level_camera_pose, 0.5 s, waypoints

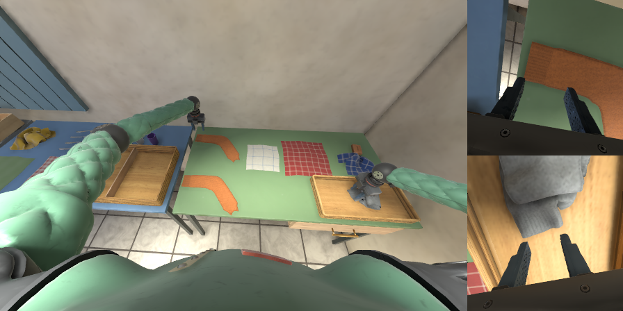R 669 803 360, 0 100 0, 2 0 -100, 42. L -251 766 831, 0 100 0, 100 0 -5, 56. Base. Head 0 52. Camera 1668, 0 79 61, 100 0 0
R667701340500600500502500400042 L437692458500600500600500495056 B500500500 E500500

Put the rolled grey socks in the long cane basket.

R671711341500600499509499400042
